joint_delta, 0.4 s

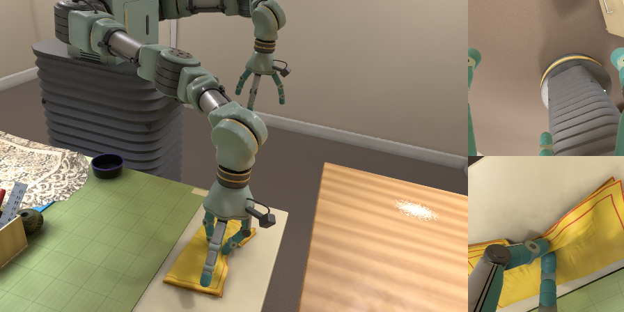R joints 83 13 86 36 -57 -98 129, 597 -553 764, 1 -14 -99, -84 -53 7, 68, tips 0 -5 144, 95 55 129, -8 8 145. L joints 100 5 -95 78 -114 107 -52, 521 -34 877, 0 0 -100, 0 -100 0, 142, tips 0 82 147, 71 -41 147, -71 -41 147. Torso joints 230. Camera 719 -1047 1273, -21 84 -50, 95 30 10

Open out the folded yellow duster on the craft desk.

R513459498619520499428485t500508496i500500500m510490494 L500502501503500500501500
